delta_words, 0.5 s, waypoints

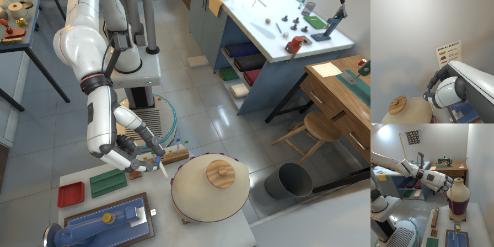R -50 398 155, 72 65 -22, -27 -2 -96, 0, tips 30 54 177, 31 88 178, 9 62 106, -14 57 95, -30 54 89. Camera 881, 6 84 53, 100 -7 0

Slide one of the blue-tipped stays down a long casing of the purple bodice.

R right 8 down 5 away 3 open 1t501506498i499495499m500500500r500500500l500500500
